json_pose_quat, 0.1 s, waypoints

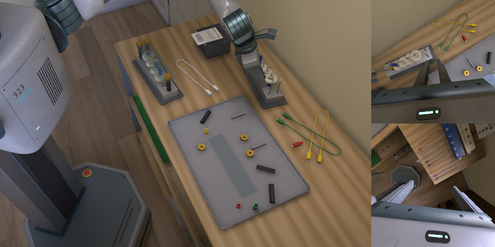R 332 -501 1228, 0 0 -100, 0 -100 0, 128. L 669 403 923, 41 11 -91, 25 -97 0, 26. Base. Camera 643 -458 1789, -17 57 -80, 97 26 -2
{"right": {"position": [0.332, -0.501, 1.228], "rotation": [0.001, -1.000, 0.000, 0.001], "gripper": 0.128}, "left": {"position": [0.669, 0.403, 0.923], "rotation": [0.029, -0.969, -0.121, -0.215], "gripper": 0.026}, "base": [0.000, 0.000, 0.000]}

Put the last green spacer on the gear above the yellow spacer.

{"right": {"position": [0.332, -0.502, 1.228]}, "left": {"position": [0.678, 0.330, 0.910], "rotation": [0.013, -0.974, -0.067, -0.216]}}
